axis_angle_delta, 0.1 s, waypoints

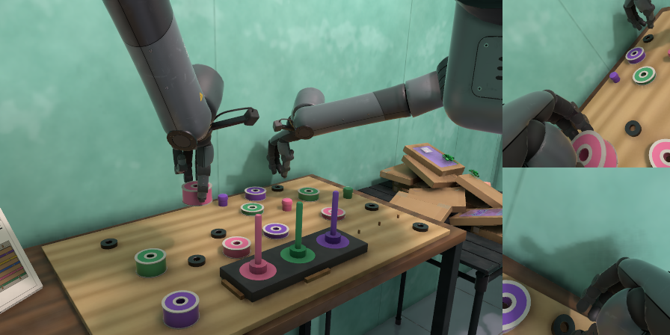R 734 -255 69, -1 0 -100, 97 -24 0, 21, tips 17 28 123, 25 65 125, 6 65 124, -13 40 67. L 576 123 157, 2 1 -100, -92 40 -2, 49, tips 17 -13 123, 26 -78 124, 6 -79 125, -14 -43 56. Camera -78 562 447, 72 -63 -31, -66 -75 0

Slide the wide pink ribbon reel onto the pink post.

right position: -0.1 0.0 0.1; rotation: -0.46 -0.82 -0.34 0.1; gripper: 2.0; thumb: 0.0 0.0 0.0; index: 0.0 -0.1 -0.1; middle: 0.0 0.0 0.0; ring: 0.0 0.0 -0.1
left position: -9.5 -1.8 3.6; rotation: 0.04 0.16 -0.99 4.8; gripper: 3.5; thumb: 0.1 -1.3 -0.2; index: -0.1 0.7 -0.1; middle: 0.0 0.8 -0.2; ring: 0.0 0.1 0.0
